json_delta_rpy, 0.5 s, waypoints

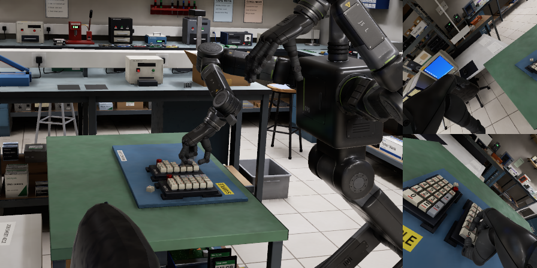R 452 -66 44, 0 -1 -100, 100 1 0, 8, tips 18 30 107, 18 61 108, 6 45 63, -10 42 56, -22 42 51. L 420 443 411, 0 0 -100, -100 0 0, 96, tips 15 12 123, 21 -106 124, 4 -106 125, -13 -107 122, -28 -104 102. Base. Camera 909 1575 589, -27 -93 -25, -96 27 4

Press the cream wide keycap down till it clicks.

{"right": {"position": {"x": -24.4, "y": -3.4, "z": 7.9}, "rotation": {"roll": 0.3, "pitch": 3.6, "yaw": 0.0}, "grip": 0.15, "thumb": {"thumb_x": -0.5, "thumb_y": -3.9, "thumb_z": 0.5}, "index": {"index_x": -1.0, "index_y": 5.9, "index_z": -0.1}, "middle": {"middle_x": 0.0, "middle_y": -0.6, "middle_z": 9.8}, "ring": {"ring_x": 0.1, "ring_y": -1.2, "ring_z": 6.9}, "little": {"little_x": 0.8, "little_y": -3.2, "little_z": 8.1}}, "left": {"position": {"x": -0.1, "y": 0.1, "z": 0.0}, "rotation": {"roll": 0.1, "pitch": 0.0, "yaw": 0.0}}}
